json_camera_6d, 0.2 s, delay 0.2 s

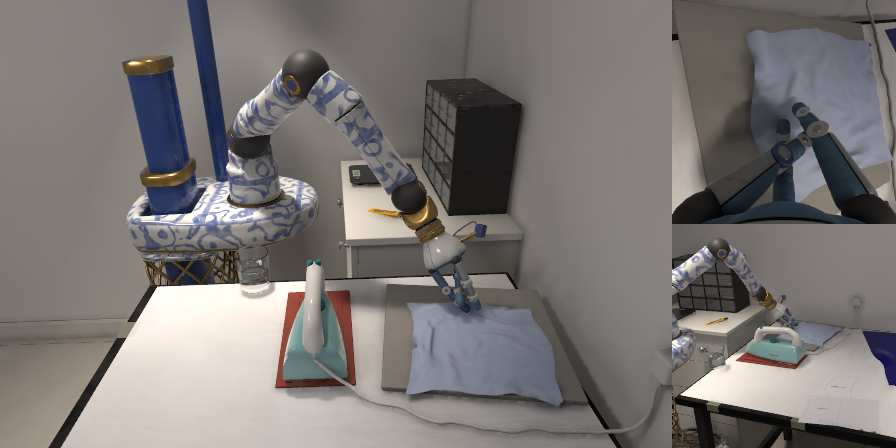R 281 156 945, 50 86 -6, -67 35 -65, 31, tips 0 34 130, 13 13 156, -15 8 155. Camera 618, -4 -89 -45
{"arm": {"position": [0.281, 0.156, 0.945], "rotation": [0.542, -0.371, -0.754, -0.673, 0.345, -0.654], "gripper": 0.031, "thumb": [0.000, 0.034, 0.130], "index": [0.013, 0.013, 0.156], "middle": [-0.015, 0.008, 0.155]}}

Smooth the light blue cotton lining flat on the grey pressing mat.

{"arm": {"position": [0.282, 0.161, 0.950], "rotation": [0.542, -0.371, -0.754, -0.673, 0.346, -0.654], "gripper": 0.030, "thumb": [0.000, 0.034, 0.130], "index": [0.013, 0.013, 0.155], "middle": [-0.014, 0.007, 0.155]}}
